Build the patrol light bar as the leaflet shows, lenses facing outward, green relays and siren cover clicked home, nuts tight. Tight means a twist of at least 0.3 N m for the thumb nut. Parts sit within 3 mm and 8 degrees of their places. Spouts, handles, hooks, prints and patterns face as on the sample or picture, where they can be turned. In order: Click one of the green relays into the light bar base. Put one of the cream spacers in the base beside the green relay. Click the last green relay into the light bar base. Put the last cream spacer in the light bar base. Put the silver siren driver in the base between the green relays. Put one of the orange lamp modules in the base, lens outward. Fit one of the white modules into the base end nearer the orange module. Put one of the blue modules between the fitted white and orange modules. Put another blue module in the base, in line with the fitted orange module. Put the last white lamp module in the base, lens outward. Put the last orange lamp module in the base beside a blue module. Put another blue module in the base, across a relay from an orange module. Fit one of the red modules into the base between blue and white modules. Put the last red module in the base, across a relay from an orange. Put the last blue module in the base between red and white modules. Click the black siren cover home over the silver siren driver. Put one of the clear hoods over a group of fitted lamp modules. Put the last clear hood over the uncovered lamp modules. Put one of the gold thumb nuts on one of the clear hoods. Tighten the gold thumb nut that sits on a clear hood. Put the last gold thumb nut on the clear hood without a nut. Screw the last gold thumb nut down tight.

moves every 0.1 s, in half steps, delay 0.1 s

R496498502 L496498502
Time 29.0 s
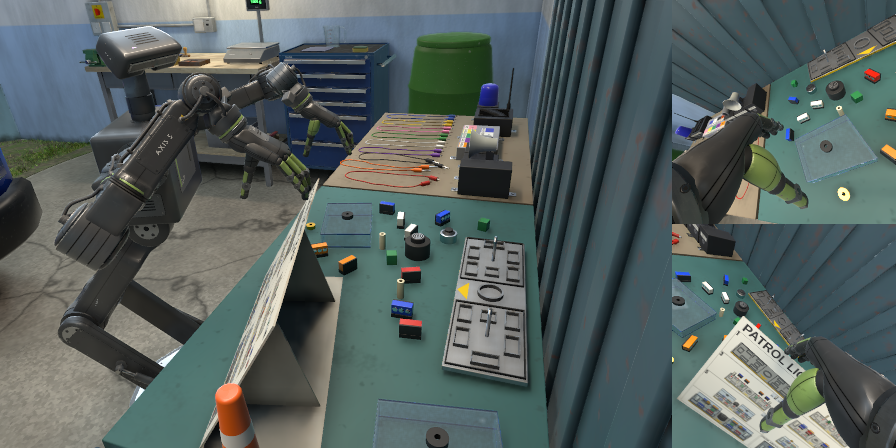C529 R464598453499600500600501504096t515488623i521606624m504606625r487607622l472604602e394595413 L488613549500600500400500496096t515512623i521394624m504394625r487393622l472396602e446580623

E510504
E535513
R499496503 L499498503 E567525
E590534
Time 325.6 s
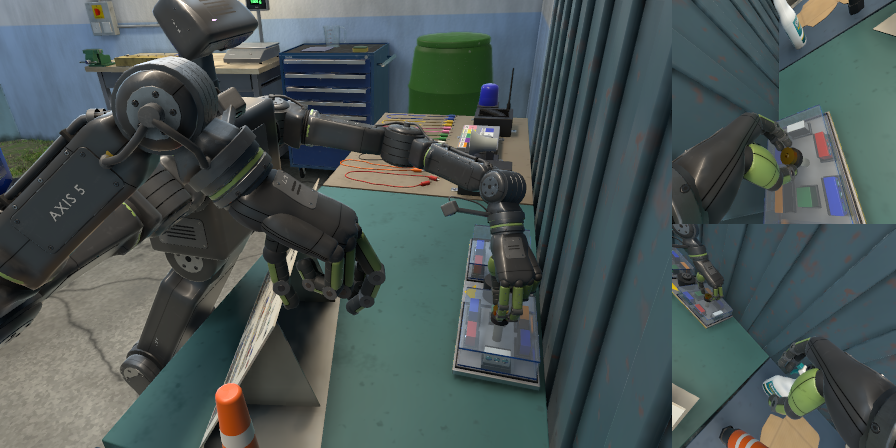C529 R492575340499600500600501495046t515516624i524577626m506577625r490540566l479539559e408571338 L568647419501600500484500599031t515476624i524430625m507429625r490459559l478460553e533594512

L497500503499428503500i500499500e501500516
L496500501499422503500r500500502l500500502e492540496
L501500502500414500500r500500502e489546478
L501498502500408500500r500500502
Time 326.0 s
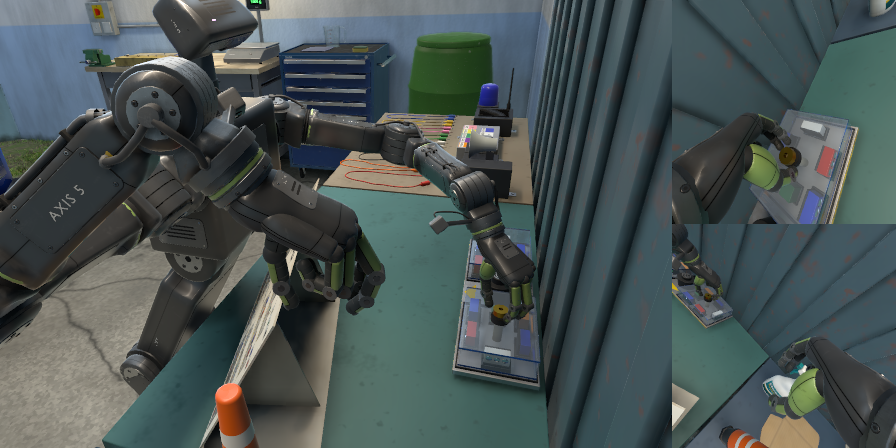C529 R492575339499600500600501495046t515516624i524577626m506577625r490540566l479539559e408571338 L568647419500600500432500573032t515477624i524429625m507430625r490459563l478460557e532599513

L499498503500402500500r500500502l501500502e493498441
L501498502500398500500r500500502
L501498502500398500500
L499500503501398502500l500500501e472494402
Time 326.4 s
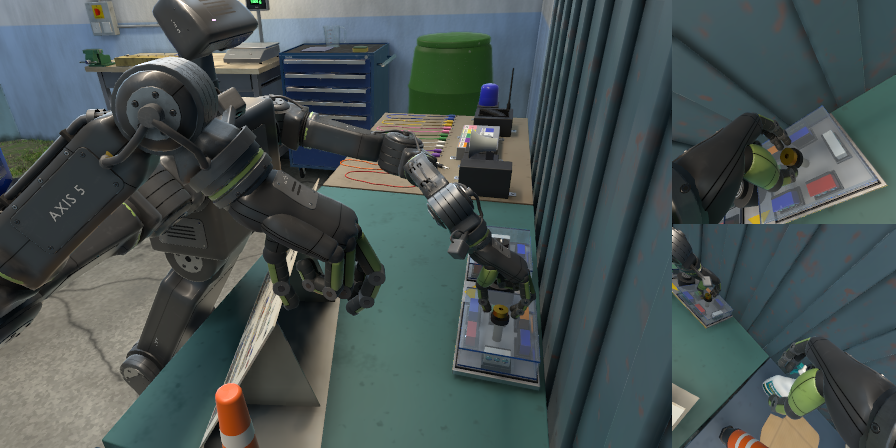C529 R492575339499600500600501495046t515516624i524577626m506577625r490540566l479539559e408571338 L568647419501600499400501507032t515477624i524429625m507430625r490459565l479460559e529599499

L497500503503398503500r500501501l500501501e465470394
L497498505503406501500e461462393
L497496505502418499500e453466402
L497498505500432500500
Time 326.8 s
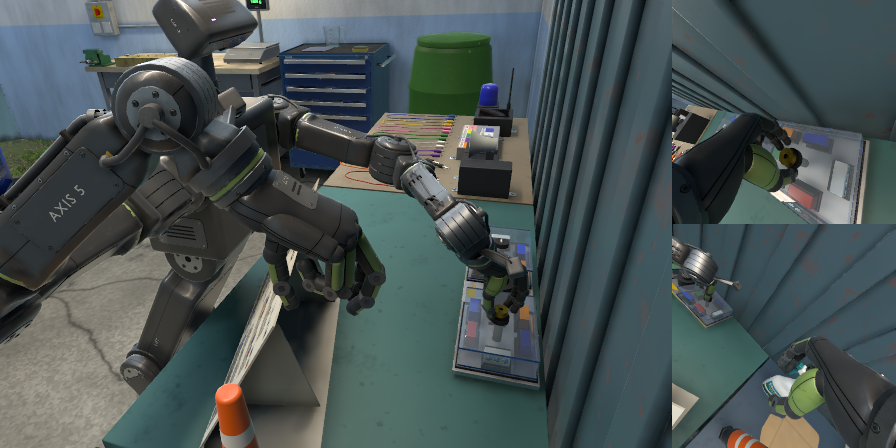C529 R492575339499600500600501495046t515516624i524577626m506577625r490540566l479539559e408571338 L569647419501600500419500441032t515477624i524429625m507430625r490460566l478461560e521593478

L497496503500462500500
L497498503500488500500
L497498505500498500500
L497498505
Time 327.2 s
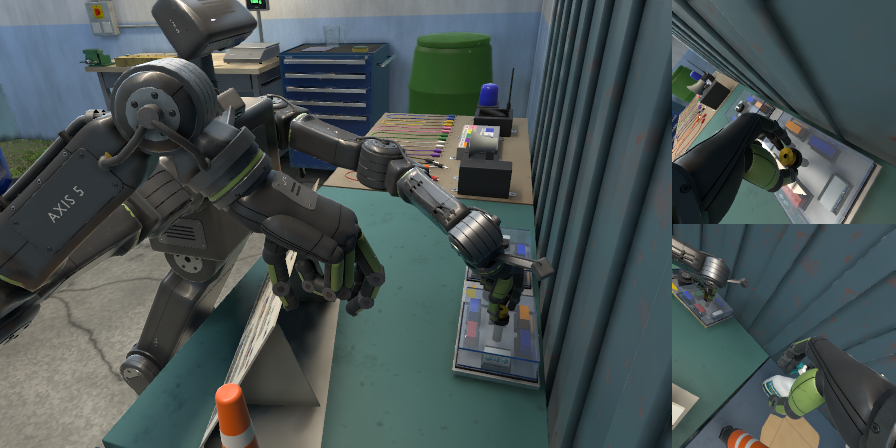C529 R492575339499600500600501495046t515516624i524577626m506577625r490540566l479539559e408571338 L568647419501600500431500428032t515477624i524429625m507430625r490460566l478461560e517592471

hold
hold
Lt500495500i500505500m500504500
hold
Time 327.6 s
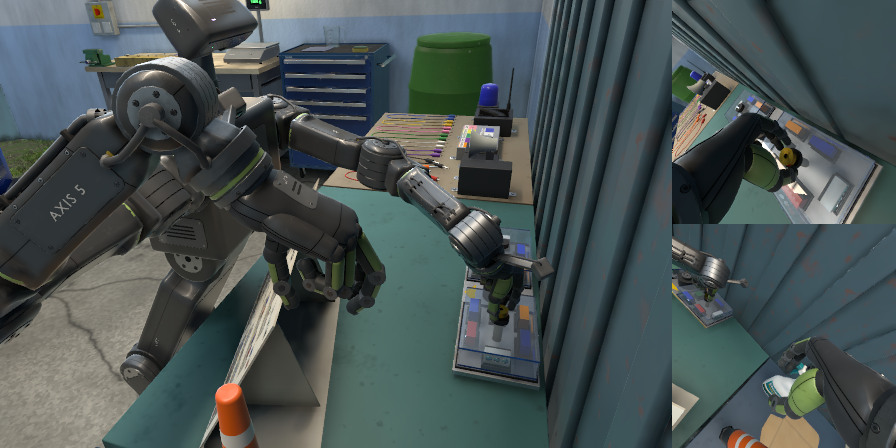C529 R492575339499600500600501495046t515516624i524577626m506577625r490540566l479539559e408571338 L568647419501600500431500428031t515476624i524430625m507430625r490460566l478461560e517592471

Lt500495500i500505500m500504500
Lt500496500i500505500m500504500
Lt500501500i500504500m500504500
Lt500496499i499502500m500501500
Lt501485496i499506498m499505498r500500498l501499498
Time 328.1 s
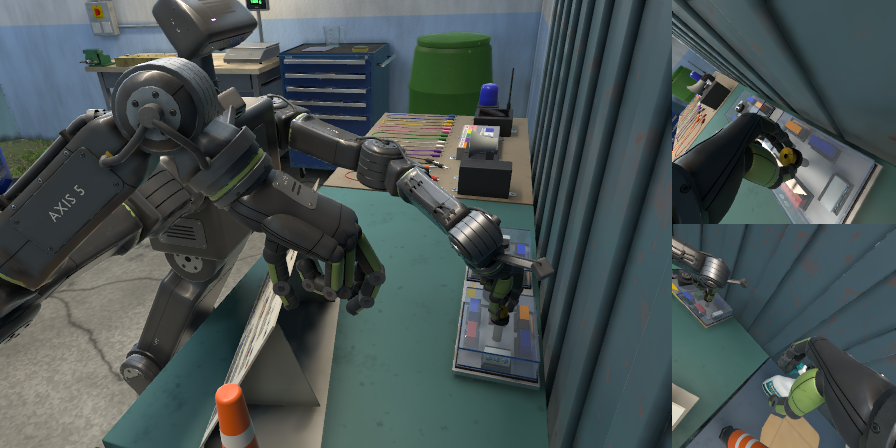C529 R492575339499600500600501495046t515516624i524577626m506577625r490540566l479539559e408571338 L569647419501600500431500428022t515473625i524436626m507435625r490460566l478461560e517592471

Lt503476492i498510496m499508496r500500497
L497498503500502500500t503475491i498511496m499510496r500500497l501499497
L497496505t503475491i498513496m500511496r500500497
L499496504500514500500r500500497l500500498
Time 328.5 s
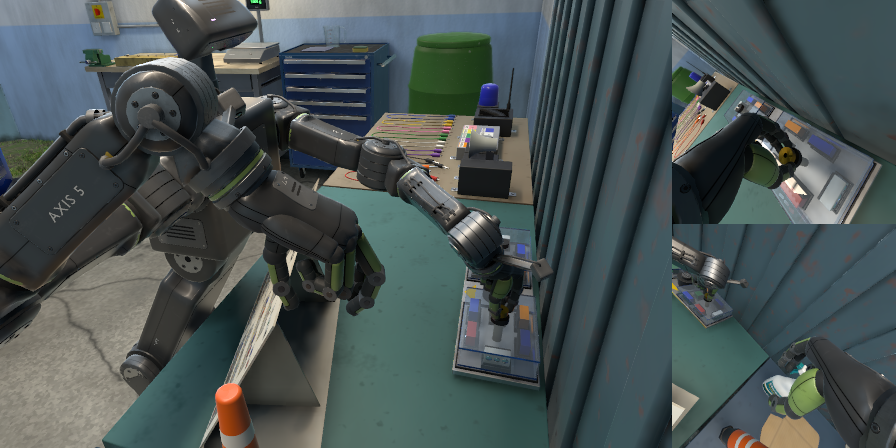C529 R492575339499600500600501495046t515516624i524577626m506577625r490540566l479539559e408571338 L568647419501600500430500429018t515470624i524436625m506436625r490460563l479460557e517592471

L499496504500534500500r500500497l500500498
L499496504500556500500r500500497l500500498e541502567
L499496504500578500500
L499494504498592501500t502477492i498512496m500509496r500499497l500499498e546494594
